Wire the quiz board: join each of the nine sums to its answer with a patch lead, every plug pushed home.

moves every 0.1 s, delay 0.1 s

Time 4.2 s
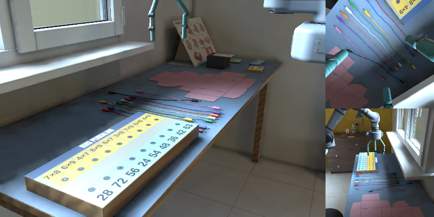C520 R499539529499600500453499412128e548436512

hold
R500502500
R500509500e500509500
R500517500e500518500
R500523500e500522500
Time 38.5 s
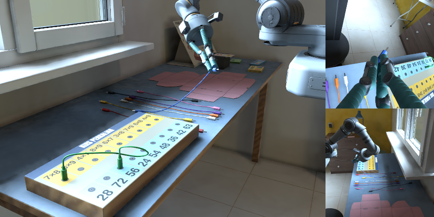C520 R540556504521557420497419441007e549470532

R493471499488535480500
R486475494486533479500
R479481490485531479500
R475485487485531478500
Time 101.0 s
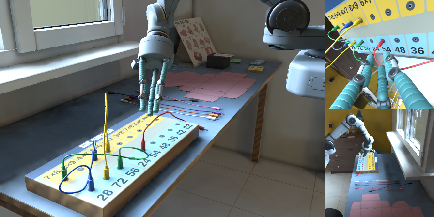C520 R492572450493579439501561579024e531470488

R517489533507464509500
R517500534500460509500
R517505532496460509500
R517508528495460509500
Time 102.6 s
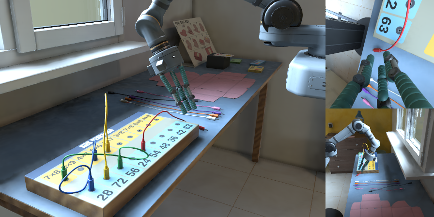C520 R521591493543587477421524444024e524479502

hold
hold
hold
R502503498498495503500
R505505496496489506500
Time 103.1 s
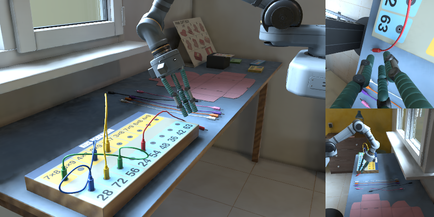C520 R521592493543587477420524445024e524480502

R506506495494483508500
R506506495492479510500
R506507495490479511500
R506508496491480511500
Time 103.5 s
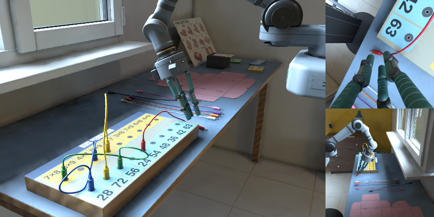C520 R524595491538590478434510426024e525478501

R506511496494486508500
R506513495497493504500
R504511496
R503507498
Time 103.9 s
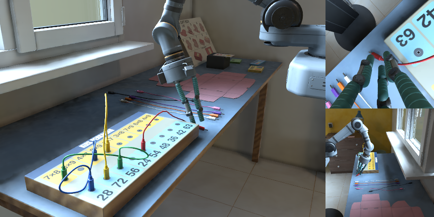C520 R526600489532592477451495413024e526477501

R502504499500500500500
R501503499
R501502499
R500501500
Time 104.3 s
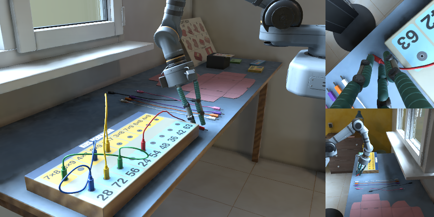C520 R527602489532592477452495413024e525479501

hold
hold
R501500500
R501500500500500500476
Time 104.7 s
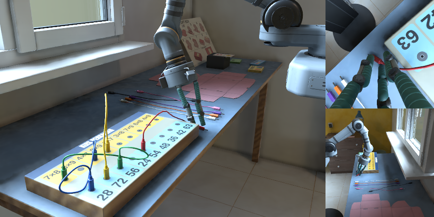C520 R527602489532592477452495413024e524479501

hold
hold
R500501500
hold
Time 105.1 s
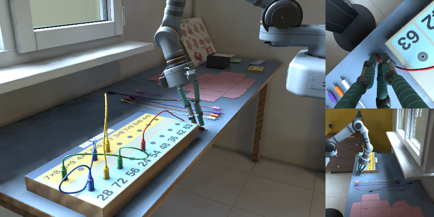C520 R527602488532592477452495413013e524479501

hold
hold
hold
R499491499
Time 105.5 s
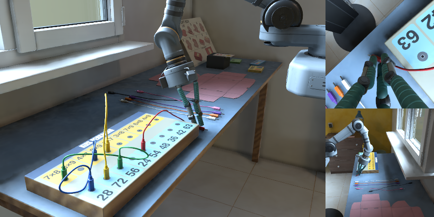C520 R527602489532592477452495413012e524479501

R497478496499500500500
R491462489497498502500
R483451482494497504500
R474450474488495506500
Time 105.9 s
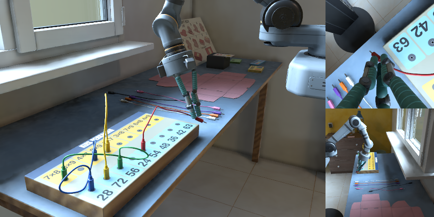C520 R524590485530592475453491412008e529472499

R467456467483493509500
R460465461479492513500
R456474456477493517500
R455481454478495519500
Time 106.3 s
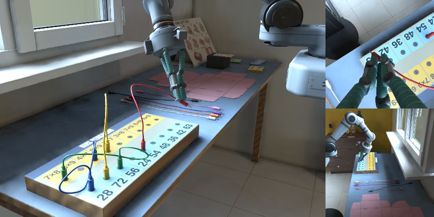C520 R509572470519587455467463413008e535465497

R454484453480497520500
R453485452485500522500
R452485452489502524500
R453485452495503526500
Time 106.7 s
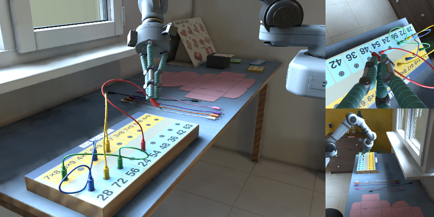C520 R490565450497576435485435425008e533467495

R453485451499504527500
R454487451504504528500
R455489453507504528500
R460495458508504524500
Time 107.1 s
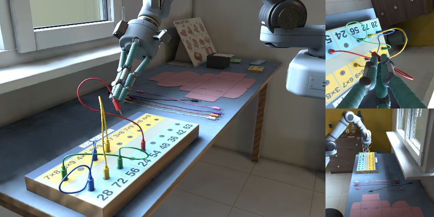C520 R470560429466569436509434425008e534464481

R465503464508503519500
R473520473506502515500
R481538482505502512500
R489551492504502508500
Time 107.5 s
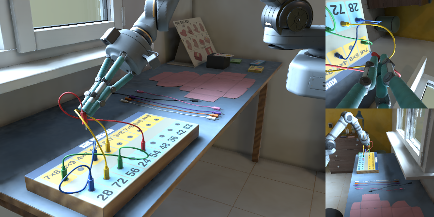C520 R458565414447563443522446419008e531468465

R495554497503501505500
R498542500
R500527501
R501513501
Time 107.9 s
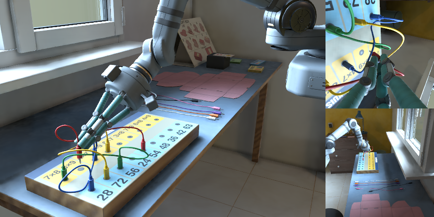C520 R455584413443562446525450417008e522483458

R501505500
hold
hold
hold
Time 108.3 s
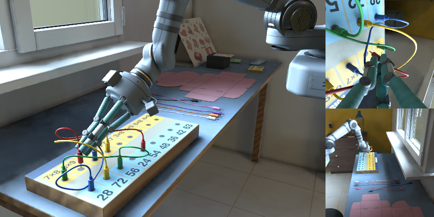C520 R456586413443562446525450417008e520486458

hold
hold
hold
hold
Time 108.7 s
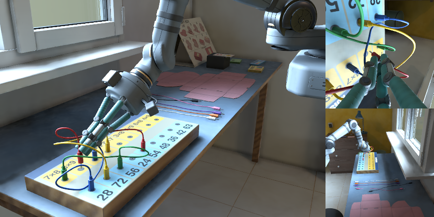C520 R456586413443562446525450417008e520486458

R500499501505500502500
R500499501510500503500
R500498500511501504500
R499498501510501504500
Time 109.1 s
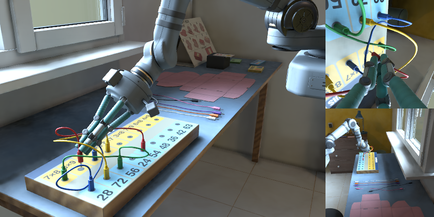C520 R456586413441565452526459413008e522484455

R499499502506501502500
hold
R500500500
hold
hold
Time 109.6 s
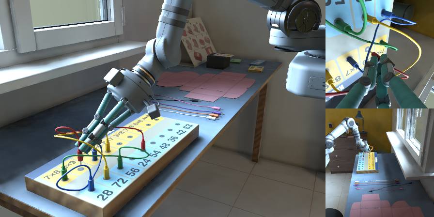C520 R456585414439567457527466410008e524482452

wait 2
R502502501
R503504501
R501505500
R498505499
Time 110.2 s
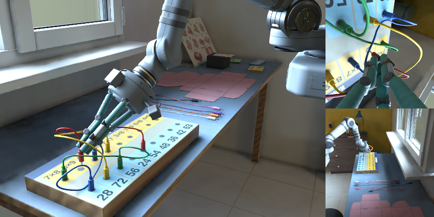C520 R456586414439567457527466410008e524482452

R497504500
R498503500
R499504500501500500500
R500506500
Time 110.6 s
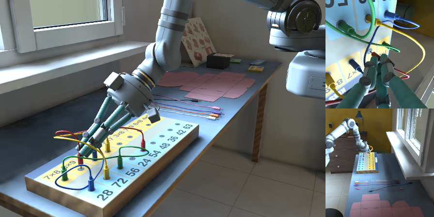C520 R456588414439567457527466410008e523484451

hold
R501504501
hold
hold
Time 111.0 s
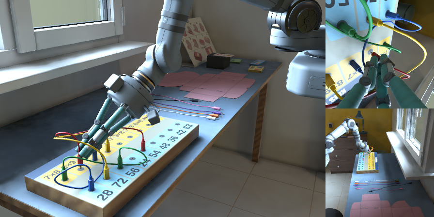C520 R455589413439566457527466410008e523485451

R501507501
R501510501
R500512500501499498500
R501514500
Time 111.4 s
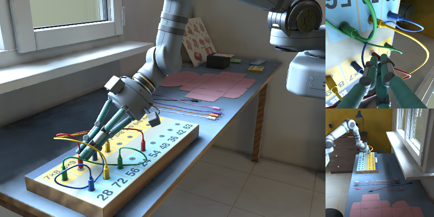C520 R456590414439566457527466410008e522486451

R501515501
R501515501
hold
R502512501502500497500
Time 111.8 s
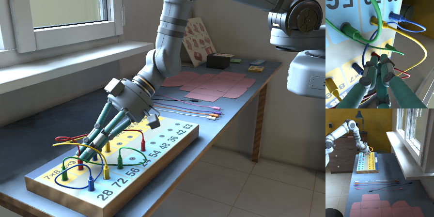C520 R455591413439566456528466410008e521488451

hold
hold
R501506501501500498500
R500501501501500499516
R500500501
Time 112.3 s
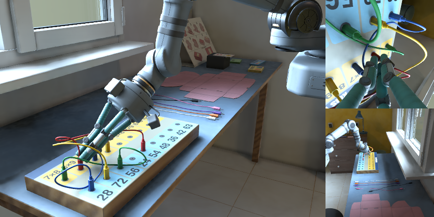C520 R455591413439566456527466410008e521487451

hold
hold
hold
hold
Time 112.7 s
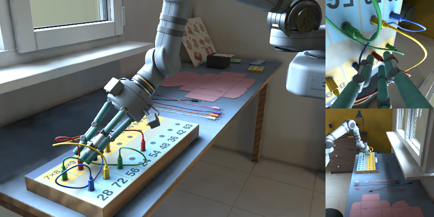C520 R455591414439567457527467410024e522487451

R501499501
R507493504
R512484509
R515467511501500498500
